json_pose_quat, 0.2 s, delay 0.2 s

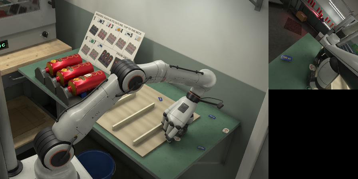R 600 -74 -2, -3 10 -99, -99 -16 2, 18, tips 24 39 154, 24 95 156, 9 62 105, -14 57 94, -30 56 85. Base. Camera -243 -779 949, 53 65 -55, 80 -60 7
{"arm": {"position": [0.600, -0.074, -0.002], "rotation": [0.029, -0.761, 0.646, 0.046], "gripper": 0.018, "thumb": [0.024, 0.039, 0.154], "index": [0.024, 0.095, 0.156], "middle": [0.009, 0.062, 0.105], "ring": [-0.014, 0.057, 0.094], "little": [-0.030, 0.056, 0.085]}, "base": [0.000, 0.000, 0.000]}

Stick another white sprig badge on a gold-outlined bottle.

{"arm": {"position": [0.600, -0.074, -0.004], "rotation": [0.030, -0.761, 0.646, 0.046], "gripper": 0.000, "thumb": [0.025, 0.053, 0.150], "index": [0.026, 0.081, 0.152], "middle": [0.009, 0.061, 0.100], "ring": [-0.014, 0.057, 0.090], "little": [-0.029, 0.056, 0.081]}}
